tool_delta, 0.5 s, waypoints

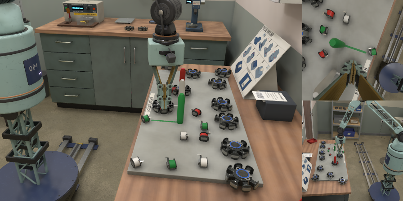R 55 474 887, 1 100 0, -100 1 -7, 0. Base. Camera 1384, 1 46 89, 100 -1 0

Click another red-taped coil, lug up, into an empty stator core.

R499500490499500500500 B500500501
